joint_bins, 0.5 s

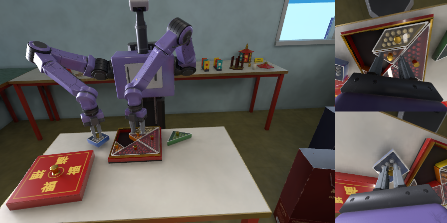R joints 147 58 21 138 -63 -70 54, 349 -246 68, 0 1 -100, -43 90 1, 17. L joints 139 -9 49 113 -28 -46 67, 337 -43 69, 0 0 -100, 37 93 0, 42. Torso joints 685. Base. Camera 1137 66 606, -88 5 -48, 7 100 -3

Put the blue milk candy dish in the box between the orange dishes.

101 43 194 102 177 153 187 0 141 196 96 183 83 130 71 114 128 128 128 128
